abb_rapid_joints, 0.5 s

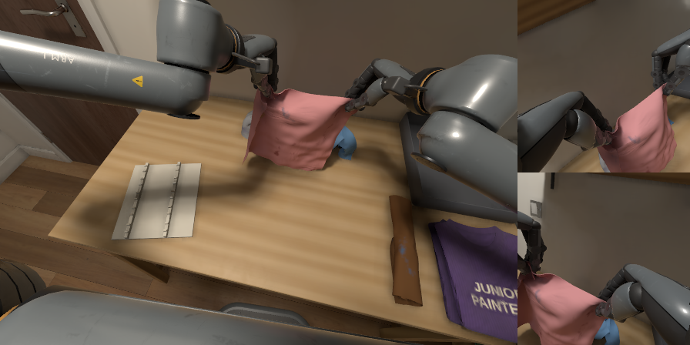R joints 26 71 -27 140 39 -59 78, 537 -122 268, 24 42 -88, 96 0 26, 0, tips 16 39 125, 24 53 126, 6 50 126, -13 48 121. L joints 100 80 -97 137 43 -46 92, 539 47 287, 20 -23 -95, -93 25 -26, 0, tips 15 -37 125, 24 -51 125, 6 -52 126, -13 -48 121. Torso joints 596. Base. Head 8 55. Camera 122 10 580, 57 8 -82, 14 -99 0
T_ROB_R: MoveAbsJ [26.4,71.3,-27.1,140.0,39.0,-58.8,77.8], vmax, fine, tool0;
T_ROB_R: g_MoveTo 0.0;
T_ROB_R: Set_thumb [15.7,38.5,124.7];
T_ROB_R: Set_index [24.0,52.8,125.6];
T_ROB_R: Set_middle [5.6,50.2,126.0];
T_ROB_R: Set_ring [-12.6,47.9,121.3];
T_ROB_L: MoveAbsJ [100.2,80.0,-97.3,137.2,43.2,-45.7,91.9], vmax, fine, tool0;
T_ROB_L: g_MoveTo 0.0;
T_ROB_L: Set_thumb [14.6,-37.4,124.8];
T_ROB_L: Set_index [23.8,-50.8,125.0];
T_ROB_L: Set_middle [5.6,-51.8,125.5];
T_ROB_L: Set_ring [-12.6,-47.9,121.1];
Set_torso [596.1];
Set_base [0.0,0.0,0.0];
Set_head [7.9,55.1];

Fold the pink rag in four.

T_ROB_R: Set_thumb [18.3,57.2,118.0];
T_ROB_R: Set_index [23.0,42.3,121.6];
T_ROB_R: Set_middle [5.6,43.5,122.9];
T_ROB_R: Set_ring [-13.0,48.0,121.3];
T_ROB_L: Set_thumb [18.1,-55.7,118.9];
T_ROB_L: Set_index [22.8,-40.5,121.3];
T_ROB_L: Set_middle [5.6,-46.1,123.2];
T_ROB_L: Set_ring [-13.1,-47.8,121.1];
